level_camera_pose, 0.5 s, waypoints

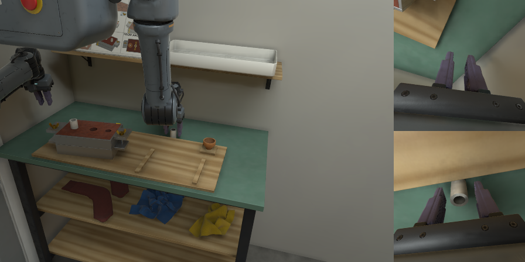R -73 617 1129, 4 99 15, -97 0 24, 51. L -601 491 1110, -2 96 29, -100 0 -8, 22. Base. Camera 651, 3 47 88, 100 -5 0
R482654532504599515403500524051 L350623528498596529400500492022 B500500500

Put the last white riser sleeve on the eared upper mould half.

R482654532504599515403500524000
